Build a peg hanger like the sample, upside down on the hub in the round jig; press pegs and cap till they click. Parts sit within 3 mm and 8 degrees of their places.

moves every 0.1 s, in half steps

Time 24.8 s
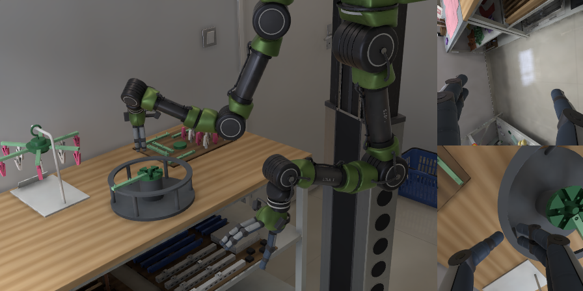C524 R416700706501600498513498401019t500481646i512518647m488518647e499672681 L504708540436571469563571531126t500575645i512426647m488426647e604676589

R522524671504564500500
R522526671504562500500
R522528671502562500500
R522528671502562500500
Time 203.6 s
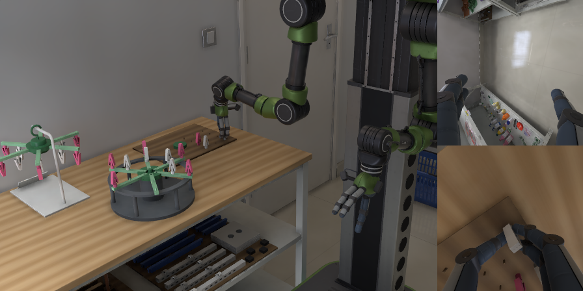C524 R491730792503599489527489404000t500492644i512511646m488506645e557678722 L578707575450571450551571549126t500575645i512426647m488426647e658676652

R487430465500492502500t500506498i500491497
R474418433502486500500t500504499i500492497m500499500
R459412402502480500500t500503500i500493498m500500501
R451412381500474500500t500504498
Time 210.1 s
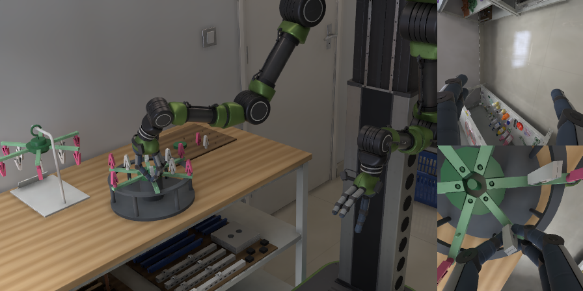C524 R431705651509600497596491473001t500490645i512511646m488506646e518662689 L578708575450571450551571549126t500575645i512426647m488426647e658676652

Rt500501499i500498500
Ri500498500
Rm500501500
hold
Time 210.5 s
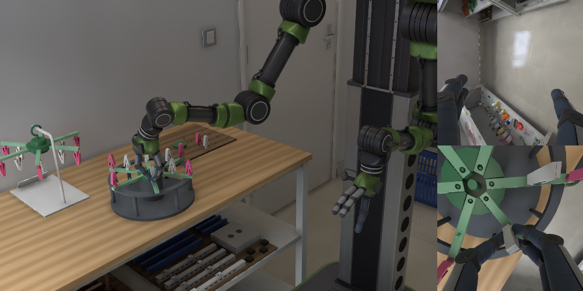C524 R431705651509600497596491473002t500490645i512511647m488507646e518662689 L578708575450571450551571549126t500575645i512426647m488426647e658676652

R502500502t500501500i500499500m500499500
R502502502t500499500i500501500m500501500
Rt500498500i500502500m500502500
R502498500t500496500i500504500m500504500
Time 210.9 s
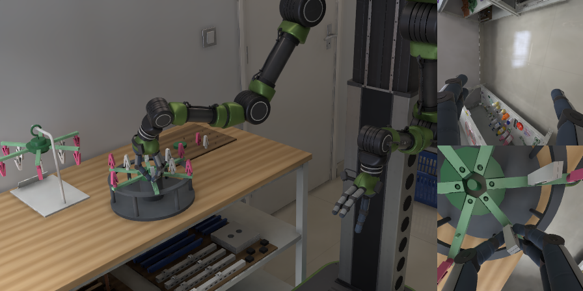C524 R431705651509600497596491473005t500488645i512513647m488508646e518662689 L578708575450571450551571549126t500575645i512426647m488426647e658676652

R502478500t500495500i500505500m500505500
R502454500t500494500m500508501
R502426500
R503408506
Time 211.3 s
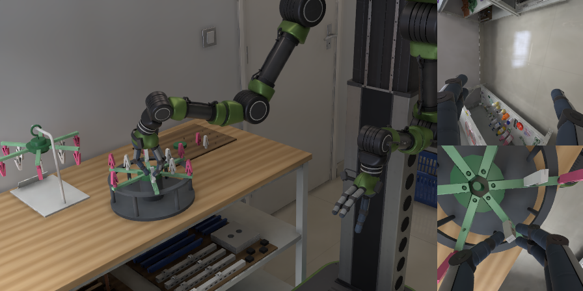C524 R431698651509600497596491473017t500482645i512517647m488516646e517661689 L578708575450571450551571549126t500575645i512426647m488426647e658676652

R511412533500504500500
R520428568500508500500
R528452607500514500500m500501500
R535470634500516498500
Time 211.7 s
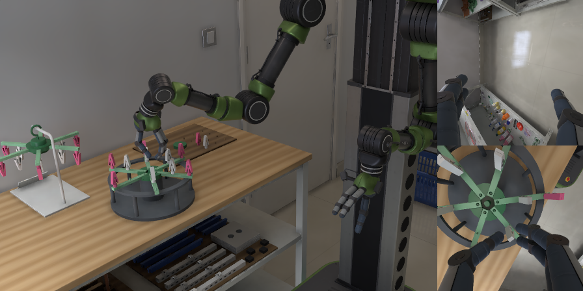C524 R434687661508600496595491469018t500482645i512517647m488517647e517662692 L578708575450571450551571549126t500575645i512426647m488426647e658676652

R540482651500518498500
R541488657500518498500
R541492659500518498500
R543494657502518498500
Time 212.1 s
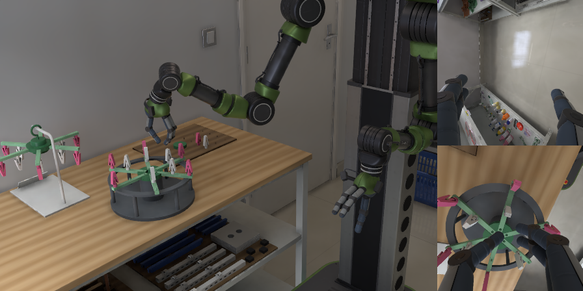C524 R440685685508600494591490460018t500482645i512517647m488517647e523668702 L578707575450571450551571549126t500575645i512426647m488426647e658676652

R543498657502518500500
R543502657502518500500
R543514657502518500500
R541528655500518498500
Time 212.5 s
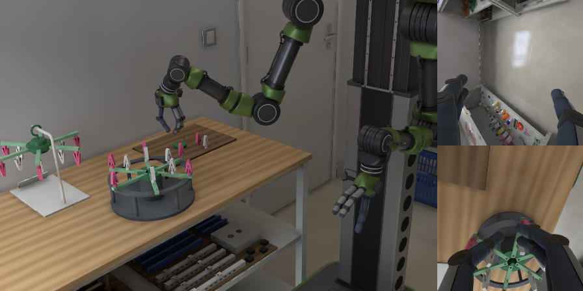C524 R445686707508600494587491452018t500482645i512517647m488517647e530672711 L578708575450571450551571549126t500575645i512426647m488426647e658676652

R541540653502518498500
R540546651500518498500
R540550651502518500500
R542552649502518500500
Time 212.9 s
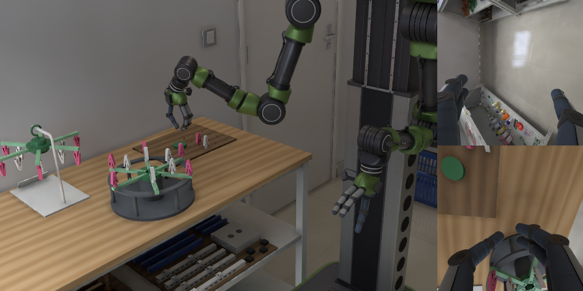C524 R452694734508599493581490443018t500482645i512517647m488517647e537675718 L578707575450571450551571549126t500575645i512426647m488426647e658676652

R542554649502518500500
R542554649502518500500
R540556649502518500500
R540558647500516500500
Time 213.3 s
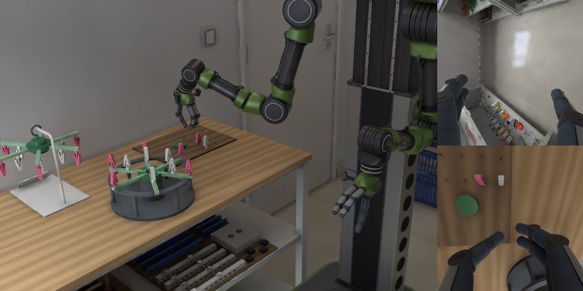C524 R458703757508599493575489435018t500482645i512517647m488517647e543676722 L578707575450571450551571549126t500575645i512426647m488426647e658676652

R538558642502516500500
R537560634502516500500
R531560612502514500500
R524556583
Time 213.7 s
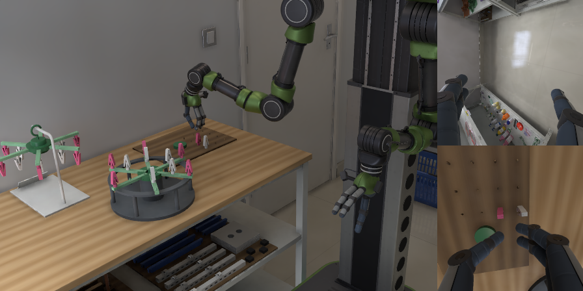C524 R463713777507599492570489429018t500482645i512517647m488517647e543675727 L578707575450571450551571549126t500575645i512426647m488426647e658676652

R515540550502506500500
hold
hold
hold
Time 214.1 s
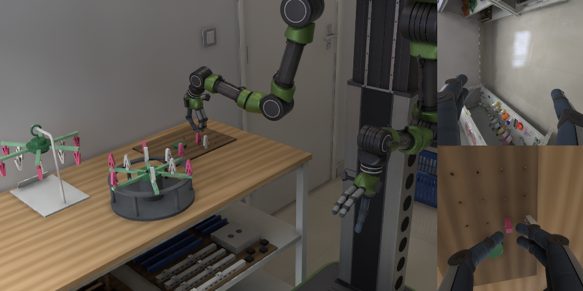C524 R464717782507599492568489428018t500482645i512517647m488517647e544675728 L578707575450571450551571549126t500575645i512426647m488426647e658676652

R504498500500500500500
hold
R502498500
R502502500
R500520498
R500542496
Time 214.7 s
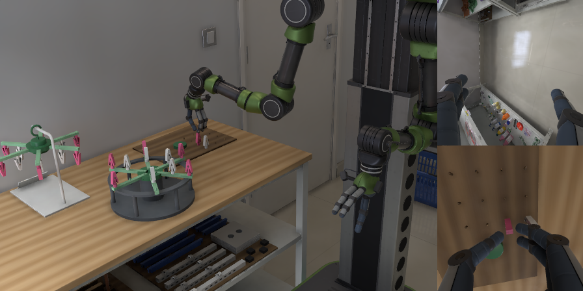C524 R464717782507599492568489428018t500482645i512517647m488517647e544675728 L578707575450571450551571549126t500575645i512426647m488426647e658676652

R502560496500498500500
R502566496
R502558498
R502544500
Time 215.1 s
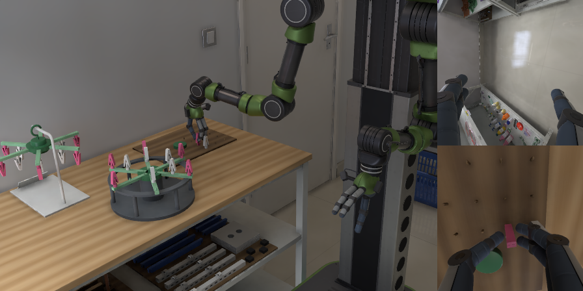C524 R464728782508599492569489428018t500482645i512517647m488517647e545676728 L578707575450571450551571549126t500575645i512426647m488426647e658676652

R502526500
hold
hold
hold
hold
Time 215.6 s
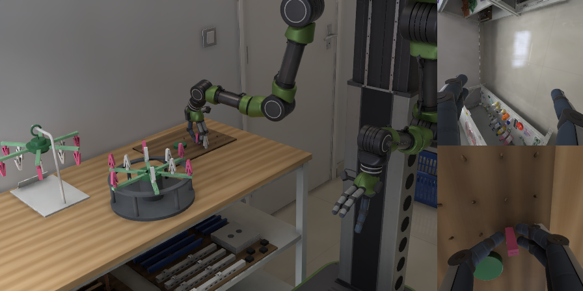C524 R464730782508599492569489428018t500482645i512517647m488517647e545676728 L578707575450571450551571549126t500575645i512426647m488426647e658676652

R502500500t500505500i500494500m500495500
hold
Rt500505500i500494500m500495500
Ri500499500m500498500
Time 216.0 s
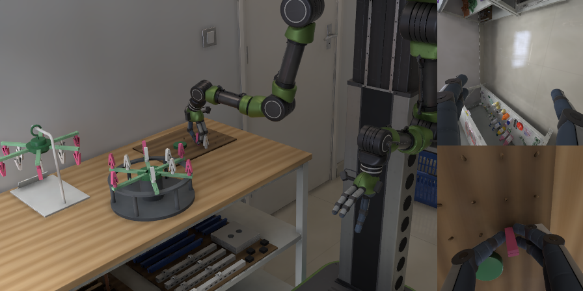C524 R464731782508599492569489428009t500486645i512512647m488513647e545676728 L578707575450571450551571549126t500575645i512426647m488426647e658676652

Rt500507497i500494497m500494498
Rt500514493i500488494m500489495
Rt500516492i500486494m500487494
R502494500t500514493i500488495
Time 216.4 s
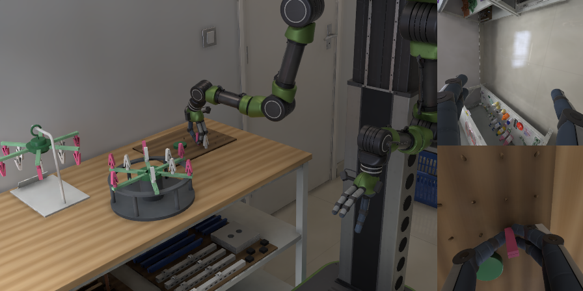C524 R464731782507599492569489428005t500489644i512510646m488512646e545676728 L578707575450571450551571549126t500575645i512426647m488426647e658676652

R502478500t500515493i500487494m500487494
R502456500
R502428496i500486494m500486494
R501410486500498502500
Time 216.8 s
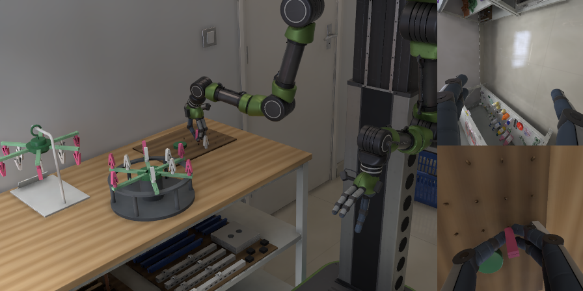C524 R464726782507599492569489428005t500489644i512510646m488511646e545676728 L578707575450571450551571549126t500575645i512426647m488426647e658676652

R494406457500492502500
R487410422500484502500
R481418390500478500500
R477424369500472500500
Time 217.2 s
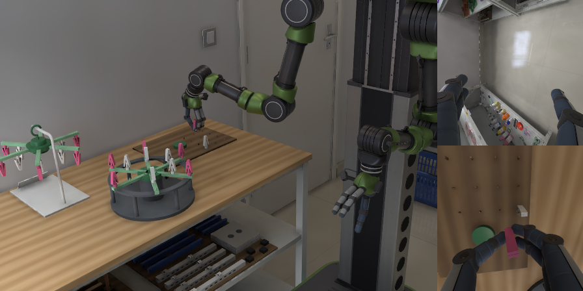C524 R462711772507600493574491433005t500489644i512510646m488511646e545676725 L578707575450571450551571549126t500575645i512426647m488426647e658676652

R476428357500470500500
R474432351500468500500
R474434349500468500500
R472434349500468500500
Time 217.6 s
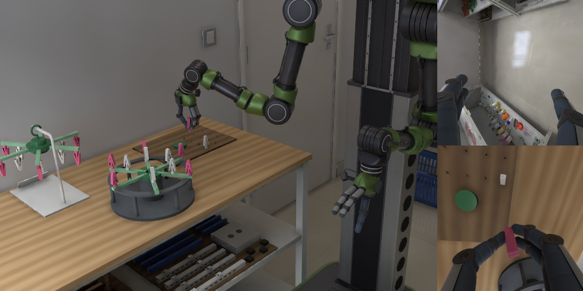C524 R458702753507600495582491444005t500489644i512510646m488511646e545676721 L578708575450571450551571549126t500575645i512426647m488426647e658676652

R472436351498468500500
R472436349498468500500
R472438349498468500500
R472438349498468502500
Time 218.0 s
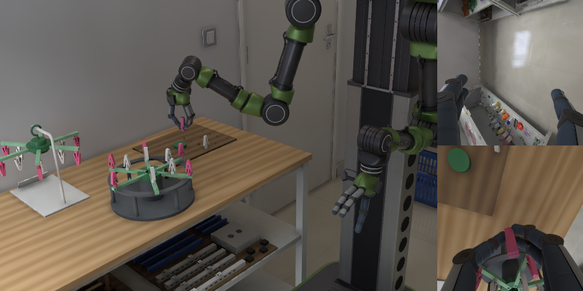C524 R453691726508600497592491461005t500489644i512510646m488511646e540675717 L578708575450571450551571549126t500575645i512426647m488426647e658676652

R473446347498468500500
R473454345498468500500
R473470343498468500500
R471484340498468500500
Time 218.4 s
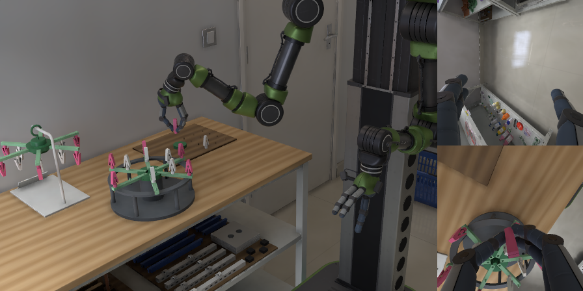C524 R449684705509600498597491476005t500489644i512510646m488511646e532673710 L578708575450571450551571549126t500575645i512426647m488426647e658676652

R471494338498466500500
R471500338498466500500
R471502338498466500500
R471504338498466500500
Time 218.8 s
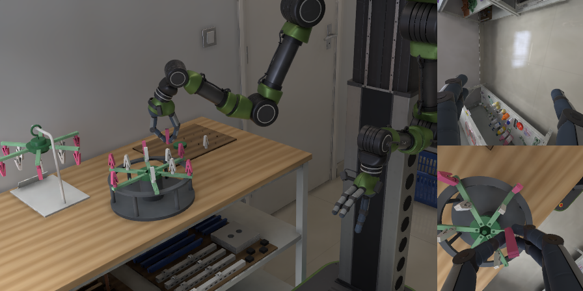C524 R443683677510600500599490496005t500489644i512510646m488511646e526669701 L578708575450571450551571549126t500575645i512426647m488426647e658676652

R471504338498466500500
R471510340498466500500
R474534355498470500500
R478560373498474500500
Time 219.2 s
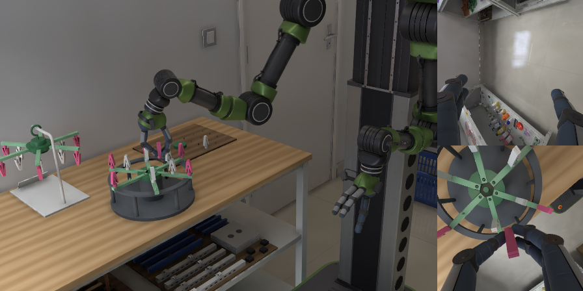C524 R438685651510599502598490514005t500489644i512510646m488511646e519663691 L578708575450571450551571549126t500575645i512426647m488426647e658676652

R485582402498480500500
R489588431498484502500
R494570459
R498546482
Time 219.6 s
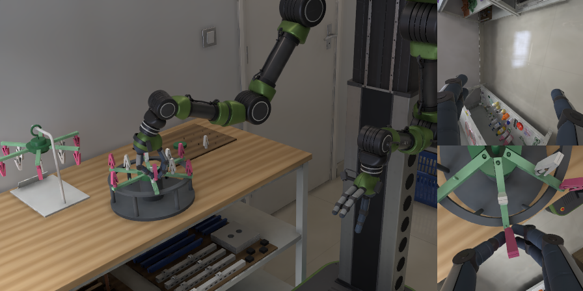C524 R436698638510599503596489524005t500489644i512510646m488511646e518661686 L578708575450571450551571549126t500575645i512426647m488426647e658676652

hold
R502510500
hold
hold
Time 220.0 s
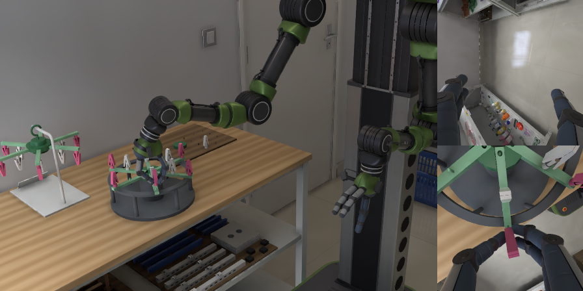C524 R436701637510599502596490524005t500489644i512510646m488511646e518661686 L578708575450571450551571549126t500575645i512426647m488426647e658676652

hold
hold
R502500502500506500500
R502502502498512500500
R502504502496516498500
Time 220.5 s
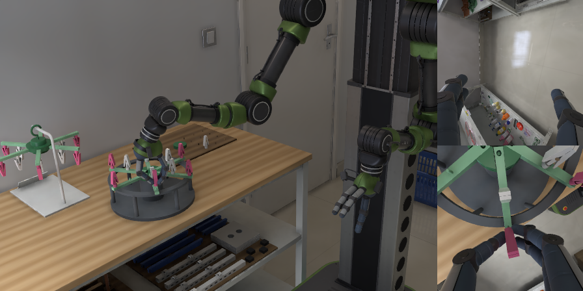C524 R435701637510600502597490522005t500489644i512510646m488511646e518661686 L578708575450571450551571549126t500575645i512426647m488426647e658676652

R502506502496518498500
R502506502
R502506502
R502508500
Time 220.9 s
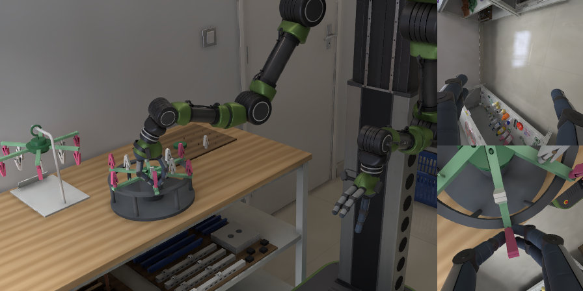C524 R436702637511599499598489515005t500489644i512510646m488511646e518661686 L578708575450571450551571549126t500575645i512426647m488426647e658676652

R502510500
hold
Ri500487495m500485493
hold
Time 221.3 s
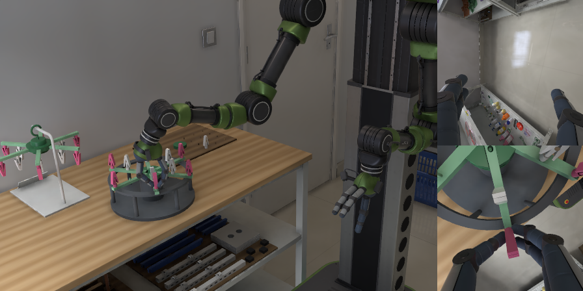C524 R436704637511599499598489515005t500489644i512510646m488511646e519661686 L578708575450571450551571549126t500575645i512426647m488426647e658676652

hold
R502506502
R502512502
R502518502
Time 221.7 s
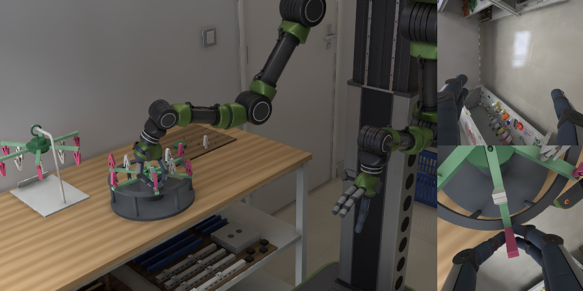C524 R435704637511599499598489515005t500489644i512510646m488511646e519661686 L578708575450571450551571549126t500575645i512426647m488426647e658676652

R502520502
R502522502
R502522502
R502514502
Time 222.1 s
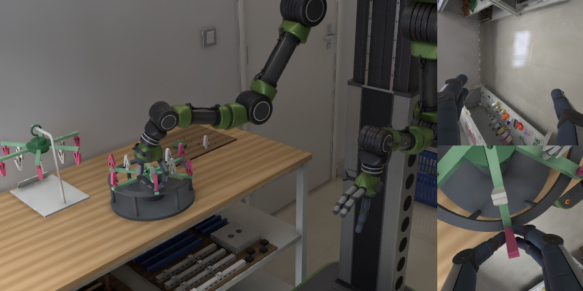C524 R435706637511599499598490515005t500489644i512510646m488511646e519661686 L579708575449571450550571549126t500575645i512426647m488426647e658676652

R502502502
R502496502i500486494m500484493
R502492502
R502492502
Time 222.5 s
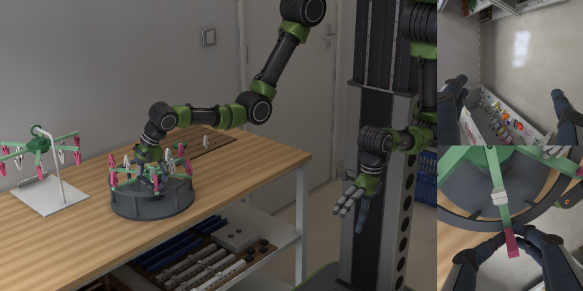C524 R435706637511599499598489515005t500489644i512510646m488511646e519661686 L578708575450571450551571549126t500575645i512426647m488426647e658676652

Rt500515493
hold
hold
hold
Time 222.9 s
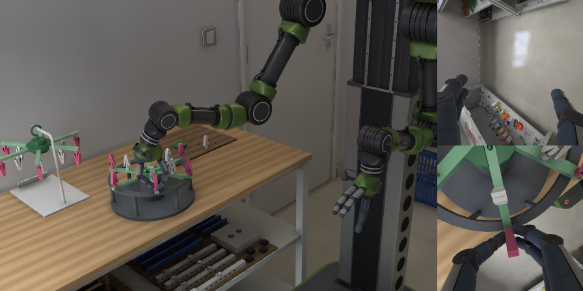C524 R436705637511599499598489515005t500489644i512510646m488511646e519661686 L578707575450571450551571549126t500575645i512426647m488426647e658676652

hold
R502500500t500511495i500490496m500488495
R502502500t500504499i500496499m500496499
Rt500499500i500501500m500501500
R502498500t500498500i500502500m500502500
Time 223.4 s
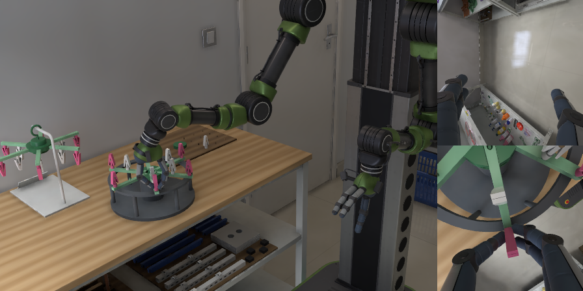C524 R435705637511599499598489515006t500488644i512511646m488512646e519661686 L578708575450571450551571549126t500575645i512426647m488426647e658676652

R502478502t500497500i500503500m500503500
R502452502i500503500
R502422502
R503404506500502500500t500498500i500504500m500502500
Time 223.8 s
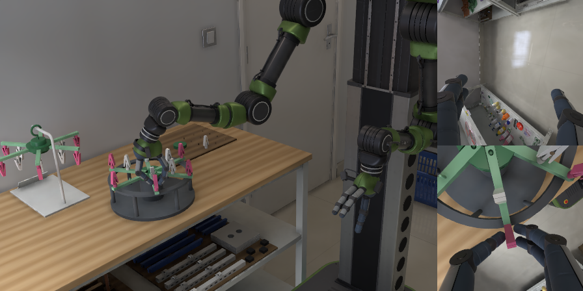C524 R435700637511599499598489515013t500485645i512514646m488515646e518661686 L578708575450571450551571549126t500575645i512426647m488426647e658676652

R512410537500508500500m500502500
R523430575500514500500t500498501
R533454616502522500500t500498501
R541470641502528500500m500501500
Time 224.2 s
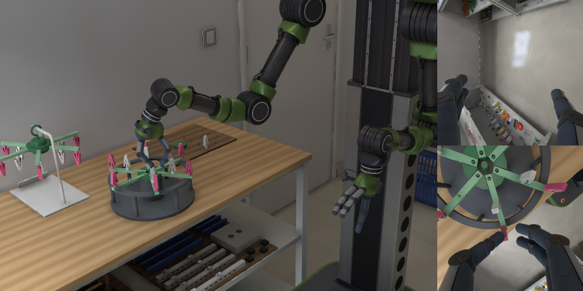C524 R437689644510599499599490510017t500483645i512517646m488517646e519663689 L578708575450571450551571549126t500575645i512426647m488426647e658676652

R543482657502532500500
R547490661502534498500
R546492663502534498500
R546494663502532498500
